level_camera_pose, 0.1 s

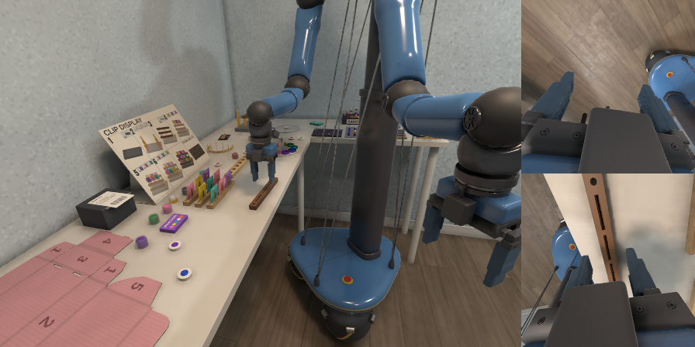R -19 409 831, -1 100 0, -92 0 39, 50. L 299 327 339, 0 100 0, -34 0 94, 94. Base. Camera 473, -3 43 90, 100 7 0
R495602458499600500408500539050 L575582335500600500466500594094 B500500500

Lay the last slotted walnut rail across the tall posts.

R495604458499600500408500539051
